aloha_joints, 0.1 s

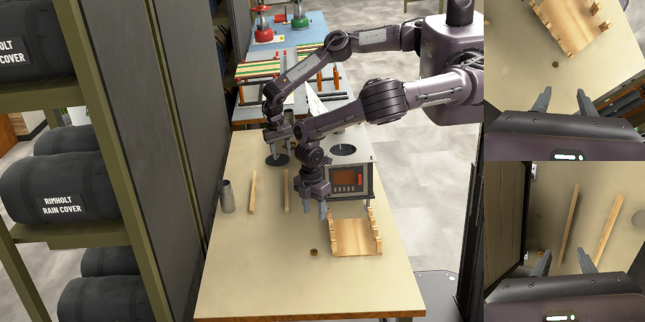R joints 88 19 -131 45 -59 31 16, 611 -267 170, -8 4 -100, 95 30 -6, 50. L joints 100 33 -126 91 -59 8 14, 507 196 208, -1 0 -100, -72 69 1, 50. Torso joints 842. Base. Camera 531 1366 1061, 13 -87 -48, -99 -7 -14
[1.748, 0.568, -2.208, 1.586, -1.035, 0.142, 0.240, 0.46, 1.535, 0.333, -2.286, 0.780, -1.031, 0.538, 0.274, 0.46, 0.842, 0.000, 0.000, 0.000]

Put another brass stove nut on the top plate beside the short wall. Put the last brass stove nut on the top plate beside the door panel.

[1.613, 0.449, -2.217, 1.460, -0.946, 0.097, 0.254, 0.46, 1.420, 0.412, -2.206, 0.740, -1.014, 0.466, -0.095, 0.46, 0.843, 0.000, 0.000, 0.000]
